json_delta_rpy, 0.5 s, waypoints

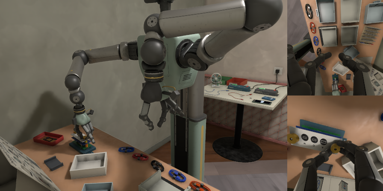R 473 -229 94, -1 -1 -100, -45 89 0, 16, tips 0 -16 144, 23 13 144, 0 17 147, -23 84 143. L 414 323 345, 1 1 -100, 100 0 1, 18, tips 0 18 145, 23 -103 129, 0 -17 147, -23 -103 129. Base. Camera 814 805 645, -57 -76 -30, -79 61 -5

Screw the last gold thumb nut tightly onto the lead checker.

{"right": {"position": {"x": -2.9, "y": -6.5, "z": -0.9}, "rotation": {"roll": -0.6, "pitch": -0.5, "yaw": -66.8}, "grip": 0.01, "thumb": {"thumb_x": 0.0, "thumb_y": 9.0, "thumb_z": -3.1}, "index": {"index_x": 0.0, "index_y": -1.1, "index_z": -0.4}, "middle": {"middle_x": 0.0, "middle_y": -9.5, "middle_z": -3.2}, "ring": {"ring_x": 0.0, "ring_y": -3.1, "ring_z": 1.8}}, "left": {"position": {"x": 0.2, "y": -0.1, "z": 0.3}, "rotation": {"roll": 0.0, "pitch": -0.1, "yaw": 0.0}, "grip": 0.15, "thumb": {"thumb_x": 0.0, "thumb_y": 0.0, "thumb_z": -0.1}, "index": {"index_x": 0.0, "index_y": 0.4, "index_z": -0.4}, "middle": {"middle_x": 0.0, "middle_y": -0.6, "middle_z": -0.4}, "ring": {"ring_x": 0.0, "ring_y": 0.4, "ring_z": -0.4}}, "base": {"forward": -0.1, "left": 0.1, "turn_left": 0.0}}
